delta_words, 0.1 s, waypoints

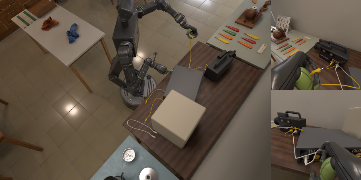R 116 1422 983, 53 82 23, 66 -22 -72, 35, tips 15 13 109, 15 84 110, 6 44 74, -10 40 66, -21 39 59. L 358 1242 1179, 8 79 -61, -99 0 -13, 0, tips 18 -35 106, 19 -55 108, 7 -45 63, -10 -43 56, -22 -42 51. Base. Camera 1501, -12 87 48, 99 14 0

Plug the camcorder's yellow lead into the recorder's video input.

R left 1 up 2 near 2 cw 1 open 2t500500500i498505499m500500500r500500500l500500499 L near 1 tipaway 0 close 1t501487493i503514489m500500500r500499499l500499499 B500500499
